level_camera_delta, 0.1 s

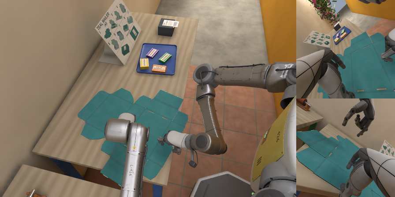R 65 914 429, -19 97 12, -83 -23 50, 28, tips 15 20 122, 17 81 123, 7 47 80, -11 43 71. L -104 809 455, -8 100 1, -15 0 -99, 49, tips 11 -6 134, 16 -96 135, 7 -47 80, -11 -43 72. Base. Camera 957, -2 78 62, 100 3 0

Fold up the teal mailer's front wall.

R500504500500500500501t500500500i500500500m500500499r500500500 L511535533500515501501t500500500i500500500m500500499r501500500 B500500500
